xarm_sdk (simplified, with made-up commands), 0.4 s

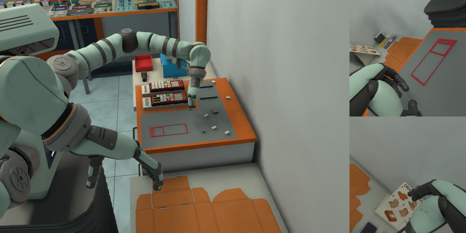R 364 -375 1307, 0 0 -100, 100 0 0, 81, tips 13 -10 103, 18 89 104, 3 90 105. L 507 285 974, -8 2 -100, 12 99 1, 11, tips 15 -23 91, 15 -56 92, 5 -37 62. Base. Camera 447 -695 1666, 0 80 -60, 100 -2 -4
right.set_servo_cartesian([363.7, -374.6, 1307.3, 179.8, 0.2, 90.2])
right.set_gripper_position(850)
right.move_thumb(12.6, -10.3, 103.3)
right.move_index(17.8, 89.0, 104.3)
right.move_middle(3.4, 89.6, 105.3)
left.set_servo_cartesian([506.8, 284.6, 973.9, 179.6, -4.5, 172.9])
left.set_gripper_position(113)
left.move_thumb(14.7, -23.1, 90.6)
left.move_index(14.5, -55.9, 92.1)
left.move_middle(5.1, -36.9, 61.9)
base.move(0.0, 0.0, 0.0)

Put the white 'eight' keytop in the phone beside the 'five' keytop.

right.set_servo_cartesian([364.0, -374.7, 1307.1, 179.8, 0.2, 90.2])
left.set_servo_cartesian([569.8, 229.3, 962.3, 179.7, -3.2, 206.0])
left.set_gripper_position(114)
left.move_thumb(14.8, -23.2, 90.6)
left.move_index(14.5, -55.8, 92.1)
left.move_middle(4.8, -37.1, 61.7)
base.move(0.0, -0.2, 0.0)
